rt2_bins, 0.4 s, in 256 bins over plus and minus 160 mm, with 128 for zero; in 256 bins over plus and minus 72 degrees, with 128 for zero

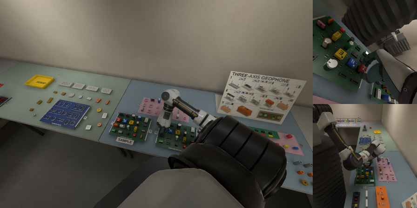R 283 -322 45, 13 12 -98, -58 81 3, 22, tips 15 29 124, 23 65 125, 7 65 125, -10 43 56, -22 42 51. Base. Head -41 52. Camera 47 -55 737, 47 -41 -78, -66 -75 0

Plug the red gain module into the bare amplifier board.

0 129 129 126 128 128 126 238 128 128 128 128 128 128 128 128 128 128 128 128 128 128 128 128 128 128 128 128
